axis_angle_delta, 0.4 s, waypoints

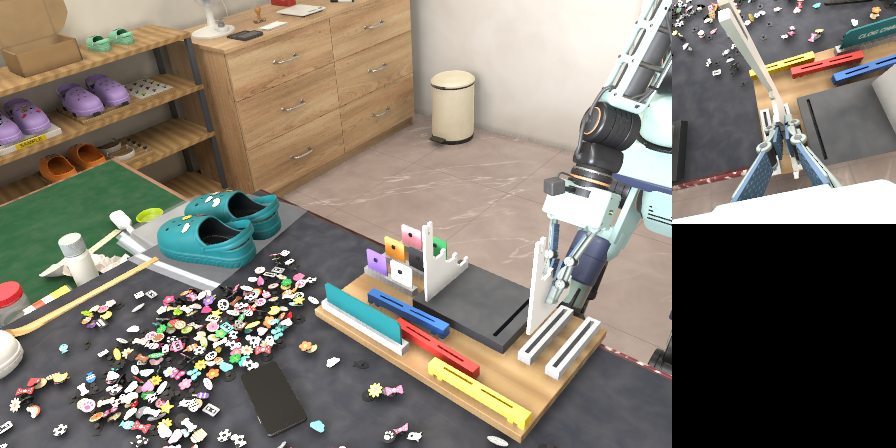R 522 5 131, 54 1 -84, 2 -100 0, 5. Base. Camera 1229 339 771, -53 -65 -54, -72 68 -11

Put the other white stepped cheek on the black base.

position: 0.2 -5.8 -2.2; gripper: 0.0
base: 0.0 0.0 0.0
